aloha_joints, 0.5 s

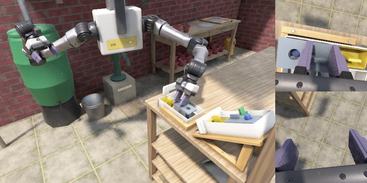R joints -34 61 76 134 -70 95 -17, 273 -448 308, 49 42 -76, 68 -73 4, 94. L joints 71 33 -73 76 -88 67 -38, 647 135 105, 13 -50 -86, -97 -26 0, 31. Torso joints 290. Base. Camera 1256 -259 624, -81 24 -54, 32 95 -6
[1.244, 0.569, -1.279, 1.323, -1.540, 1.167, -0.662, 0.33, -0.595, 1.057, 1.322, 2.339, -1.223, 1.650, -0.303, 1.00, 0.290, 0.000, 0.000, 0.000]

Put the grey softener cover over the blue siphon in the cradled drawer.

[1.240, 0.559, -1.283, 1.306, -1.542, 1.169, -0.675, 0.01, -0.594, 1.057, 1.322, 2.339, -1.222, 1.649, -0.304, 1.00, 0.290, 0.000, 0.000, 0.000]
